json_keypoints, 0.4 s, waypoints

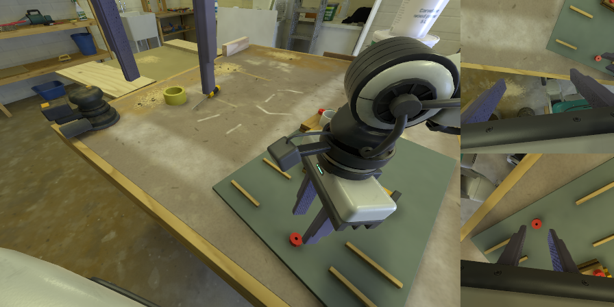R 338 -51 976, 0 0 -100, 92 40 0, 43. L 385 215 1190, 0 0 -100, 0 -100 0, 128. Base. Camera 148 28 1300, 68 24 -69, 33 -94 0
{"right": {"points": [337.4, -50.3, 1096.4, 308.8, -63.4, 976.4, 366.8, -38.4, 976.5]}, "left": {"points": [384.6, 215.0, 1309.6, 384.6, 140.9, 1189.7, 384.6, 288.9, 1189.6]}, "base": [0.0, 0.0, 0.000]}

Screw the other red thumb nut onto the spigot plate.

{"right": {"points": [336.4, -52.3, 1028.8, 308.3, -66.5, 908.8, 364.9, -38.7, 908.9]}, "left": {"points": [384.5, 214.8, 1309.7, 384.5, 140.8, 1189.7, 384.5, 288.8, 1189.6]}, "base": [-0.1, 0.0, 0.000]}
